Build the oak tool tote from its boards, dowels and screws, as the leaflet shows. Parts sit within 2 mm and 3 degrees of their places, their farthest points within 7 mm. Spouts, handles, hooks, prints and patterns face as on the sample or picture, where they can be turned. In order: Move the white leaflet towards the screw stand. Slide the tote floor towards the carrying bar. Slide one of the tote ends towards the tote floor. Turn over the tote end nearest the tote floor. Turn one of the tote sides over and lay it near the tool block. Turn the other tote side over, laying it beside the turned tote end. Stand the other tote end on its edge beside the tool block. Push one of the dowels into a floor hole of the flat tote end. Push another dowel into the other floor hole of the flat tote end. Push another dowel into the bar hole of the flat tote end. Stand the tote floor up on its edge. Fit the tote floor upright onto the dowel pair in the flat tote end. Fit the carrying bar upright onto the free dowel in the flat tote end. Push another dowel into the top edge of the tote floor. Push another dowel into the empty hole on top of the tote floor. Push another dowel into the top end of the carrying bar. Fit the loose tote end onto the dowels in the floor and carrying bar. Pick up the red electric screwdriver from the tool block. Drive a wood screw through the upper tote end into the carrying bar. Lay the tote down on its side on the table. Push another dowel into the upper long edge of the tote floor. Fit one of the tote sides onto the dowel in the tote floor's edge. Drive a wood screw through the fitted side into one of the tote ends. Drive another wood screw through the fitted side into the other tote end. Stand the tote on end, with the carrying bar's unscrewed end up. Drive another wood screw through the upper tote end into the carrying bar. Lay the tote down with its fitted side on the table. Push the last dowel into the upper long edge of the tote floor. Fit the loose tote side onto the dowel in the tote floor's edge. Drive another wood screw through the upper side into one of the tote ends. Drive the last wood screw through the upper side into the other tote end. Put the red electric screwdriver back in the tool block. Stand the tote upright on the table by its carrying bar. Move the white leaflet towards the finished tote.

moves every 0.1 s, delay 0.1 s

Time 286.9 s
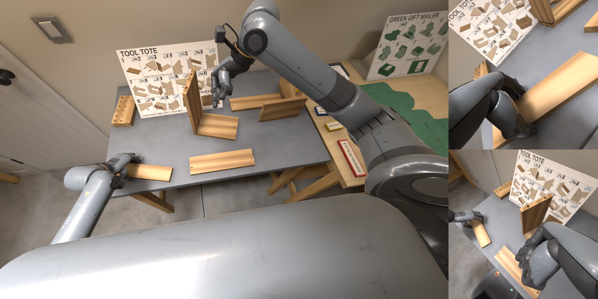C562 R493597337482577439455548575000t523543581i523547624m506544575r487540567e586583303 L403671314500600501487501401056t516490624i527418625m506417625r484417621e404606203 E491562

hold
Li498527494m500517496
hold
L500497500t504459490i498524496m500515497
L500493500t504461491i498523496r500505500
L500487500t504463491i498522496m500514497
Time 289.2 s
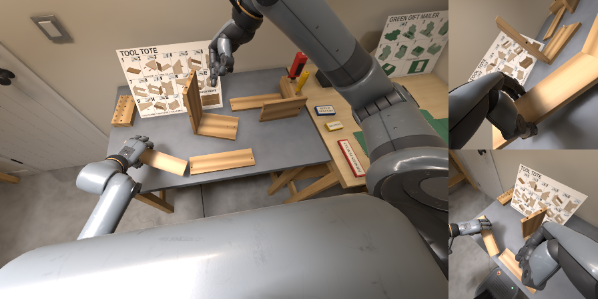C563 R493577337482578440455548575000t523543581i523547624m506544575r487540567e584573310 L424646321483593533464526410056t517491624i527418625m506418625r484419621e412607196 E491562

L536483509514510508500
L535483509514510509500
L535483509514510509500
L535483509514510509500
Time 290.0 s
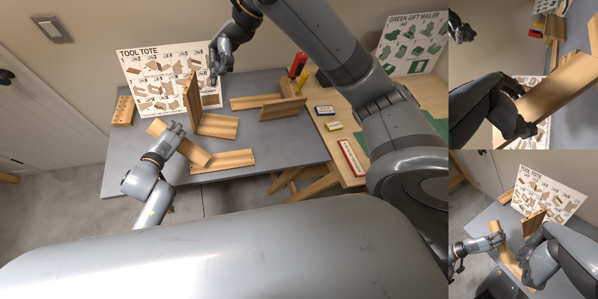C563 R493577337482578439455548575000t523543581i523547624m506544575r487540567e584573310 L454631330476565572434544439056t517491624i527418625m506419625r484419621e427613196 E491562

L534483509513510509500
L533484510513510508500
L533484510514510508500
L532487512513510509500
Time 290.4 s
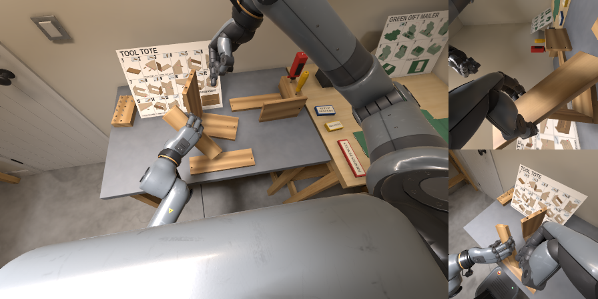C562 R493577337482578439455548575000t523543581i523547624m506544575r487540567e584573310 L468623334479546587420544458056t517491624i527418625m506419625r484419621e432616200 E491562

L531490515512510510500
L530495519511511511500
L529500523509512512500
L526504526508512513500
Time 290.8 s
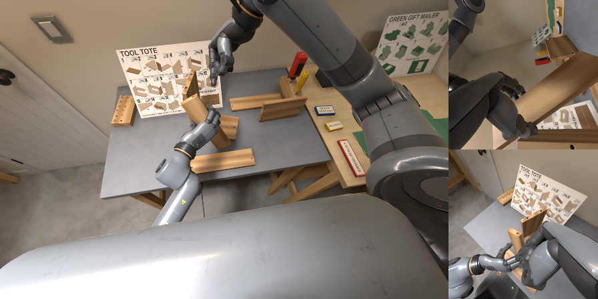C562 R493577337482578440455548575000t523543581i523547624m506544575r487540567e584573310 L482618341488526596410537479056t517491624i527418625m506419625r484419621e432619210 E491562

L525506528508511513500
L525507528508511513500
L526506528507512513500
L525506527507511513500
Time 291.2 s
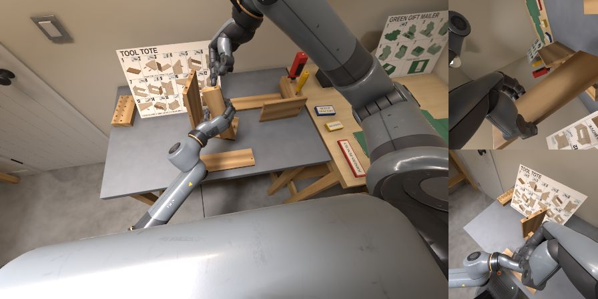C563 R493577337482578440455548575000t523543581i523547624m506544575r487540567e584573310 L495620352500512599402520498056t517491624i527418625m506419625r484419621e427621229 E491562

L524506527507511512500
L519505522505509510500
L513503517504506508500
L507502508502504504500
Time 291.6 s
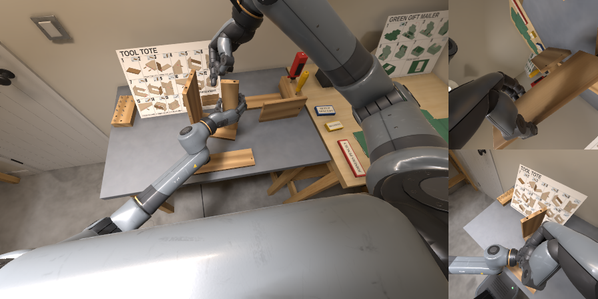C563 R493577337482578440455548575000t523543581i523547624m506544575r487540567e584573309 L506622363514503599401502514056t517491624i527418625m506419625r484419621e424618248 E491562

L502500502
L500499499
hold
hold
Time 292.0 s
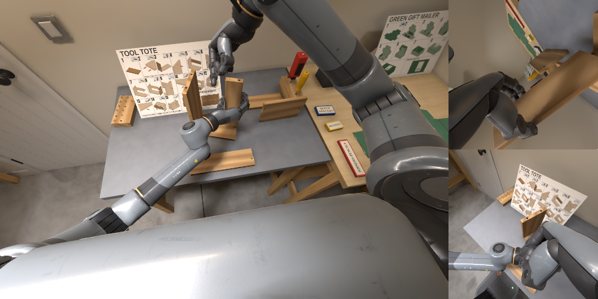C563 R493577337482578440455548575000t523543581i523547624m506544575r487540567e584573310 L508622366517502598402498518056t517491624i527418625m506419625r484419621e424616253 E491562

hold
L499502500502500500500
L498505500504499500500
L498504499
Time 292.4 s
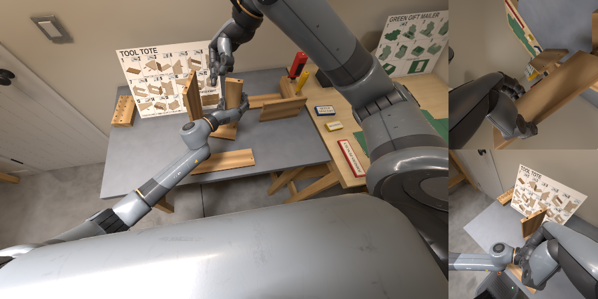C563 R493577337482577439455548575000t523543581i523547624m506544575r487540567e584573309 L507623366517501598402497517056t517491624i527418625m506419625r484419621e425617252 E491562

hold
hold
hold
L499502500500501499500
L499503500
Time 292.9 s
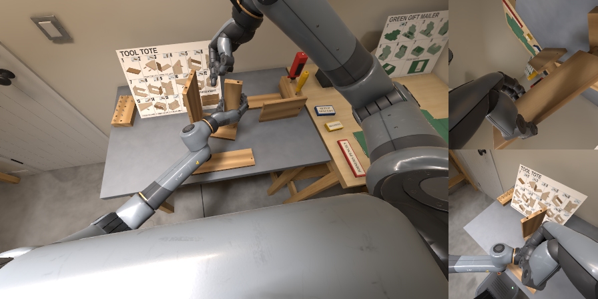C563 R493577337482578439455548575000t523543581i523547624m506544575r487540567e584573310 L507624366517499599401497517056t517491624i527418625m506419625r484419621e427618250 E491562

L500505500501501500500
L500505500
L500506499
L500507499
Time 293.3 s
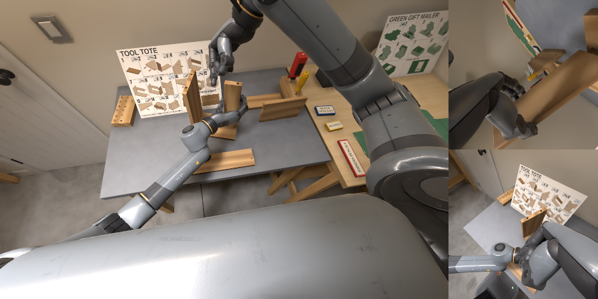C563 R493577337482578439455548575000t523543581i523547624m506544575r487540567e584573310 L507626366518498598402498518056t517491624i527418625m506419625r484419621e428618249 E491562

hold
L499504500499500500500
hold
hold
